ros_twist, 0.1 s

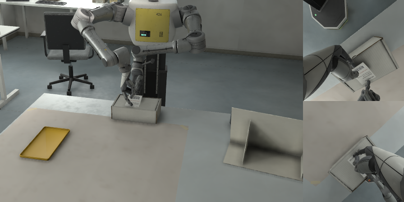R 665 -50 144, -3 78 -62, 3 -62 -78, 0, tips 27 85 102, 30 117 132, 6 43 70, -11 41 64. L 570 -72 111, 90 -14 -41, 41 -4 91, 5, tips 16 -36 134, 16 -68 136, 7 -47 80, -11 -44 71. Base. Camera 2447 42 975, -90 -1 -44, -3 100 3

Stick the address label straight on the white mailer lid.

right_twist: {linear: {x: 0.000, y: 0.000, z: 0.000}, angular: {x: 0.00, y: 0.00, z: 0.00}}
right_gripper: {position: 0.000}
right_thumb: {thumb_x: 0.000, thumb_y: 0.000, thumb_z: 0.000}
right_index: {index_x: 0.006, index_y: 0.013, index_z: -0.005}
right_middle: {middle_x: 0.000, middle_y: 0.000, middle_z: 0.000}
right_ring: {ring_x: 0.000, ring_y: 0.000, ring_z: 0.000}
left_twist: {linear: {x: -0.052, y: 0.128, z: 0.045}, angular: {x: 0.00, y: -0.02, z: -0.10}}
left_gripper: {position: 0.005}
left_thumb: {thumb_x: 0.000, thumb_y: 0.000, thumb_z: 0.000}
left_index: {index_x: 0.000, index_y: 0.000, index_z: 0.000}
left_middle: {middle_x: 0.000, middle_y: 0.000, middle_z: 0.000}
left_ring: {ring_x: 0.000, ring_y: 0.000, ring_z: 0.000}
cmd_vel: {linear: {x: 0.000, y: 0.000}, angular: {z: 0.00}}
